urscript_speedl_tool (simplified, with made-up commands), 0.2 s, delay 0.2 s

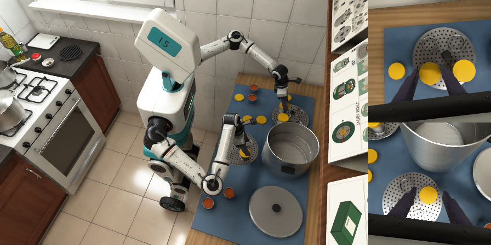R 230 1158 656, 37 93 -2, -7 0 -100, 70. L 502 1189 948, 32 94 -8, -25 0 -97, 58. Base. Camera 1273, -7 81 58, 100 8 0

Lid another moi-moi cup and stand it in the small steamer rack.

right: speedl(in_tool([0.000, 0.000, 0.000, 0.00, 0.00, 0.00]), a=5)
right: rq_move(115)
left: speedl(in_tool([0.000, -0.001, 0.002, 0.00, 0.00, 0.00]), a=5)
left: rq_move(115)
set_base([0.000, 0.000, 0.00])
